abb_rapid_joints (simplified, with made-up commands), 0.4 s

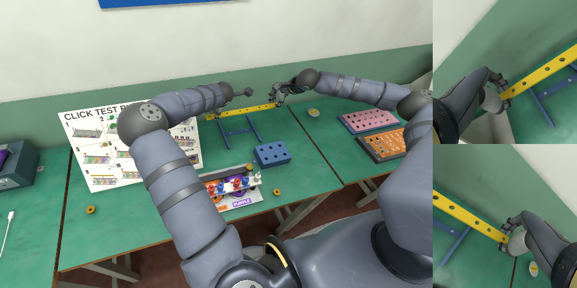R joints 94 41 -98 89 62 -62 58, 662 -196 129, -1 0 -100, 100 -1 -1, 18, tips 15 29 125, 24 62 126, 6 63 125, -10 43 56, -22 42 51. L joints 109 20 -122 84 73 -52 74, 663 79 128, 0 0 -100, -100 1 0, 19, tips 15 -29 124, 24 -62 125, 6 -62 125, -11 -42 56, -22 -42 51. Torso joints 640. Base. Camera 78 280 742, 57 -21 -79, -29 -96 5
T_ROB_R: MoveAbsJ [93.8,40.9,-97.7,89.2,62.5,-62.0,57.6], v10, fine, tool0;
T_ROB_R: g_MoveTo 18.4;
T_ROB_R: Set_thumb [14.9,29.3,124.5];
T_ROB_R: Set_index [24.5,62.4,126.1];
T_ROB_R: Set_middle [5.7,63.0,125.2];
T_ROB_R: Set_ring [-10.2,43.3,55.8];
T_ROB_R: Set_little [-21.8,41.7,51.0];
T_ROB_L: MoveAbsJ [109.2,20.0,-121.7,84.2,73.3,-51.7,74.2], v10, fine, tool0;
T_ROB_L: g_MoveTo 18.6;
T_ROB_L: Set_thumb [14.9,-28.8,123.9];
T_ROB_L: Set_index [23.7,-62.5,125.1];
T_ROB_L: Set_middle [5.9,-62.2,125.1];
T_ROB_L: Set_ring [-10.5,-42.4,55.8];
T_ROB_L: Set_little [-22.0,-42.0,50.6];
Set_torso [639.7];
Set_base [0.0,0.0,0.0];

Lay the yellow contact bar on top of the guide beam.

T_ROB_R: MoveAbsJ [93.2,39.8,-97.8,86.7,63.1,-61.2,56.3], v200, fine, tool0;
T_ROB_R: g_MoveTo 3.4;
T_ROB_R: Set_thumb [17.0,53.2,116.1];
T_ROB_R: Set_index [21.9,48.0,121.1];
T_ROB_R: Set_middle [6.0,53.4,121.4];
T_ROB_R: Set_ring [-10.4,42.9,55.8];
T_ROB_R: Set_little [-21.2,40.8,51.7];
T_ROB_L: MoveAbsJ [108.0,19.3,-121.6,81.7,74.3,-51.1,72.3], v200, fine, tool0;
T_ROB_L: g_MoveTo 3.9;
T_ROB_L: Set_thumb [17.1,-50.8,116.8];
T_ROB_L: Set_index [21.8,-52.7,121.6];
T_ROB_L: Set_middle [5.3,-51.0,120.2];
T_ROB_L: Set_ring [-10.7,-42.6,55.6];
T_ROB_L: Set_little [-21.6,-42.0,50.5];
Set_base [-67.4,0.0,0.1];
